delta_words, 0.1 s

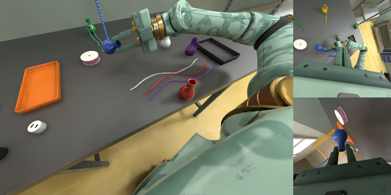R -96 175 330, -94 25 -22, 31 90 -30, 24. L -128 -87 311, 54 68 49, 84 -48 -25, 3. Camera 270, 0 83 55, 100 0 0

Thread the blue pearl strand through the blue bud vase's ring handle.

R right 0 tipaway 0 close 10 L left 1 down 12 tipaway 0 close 3
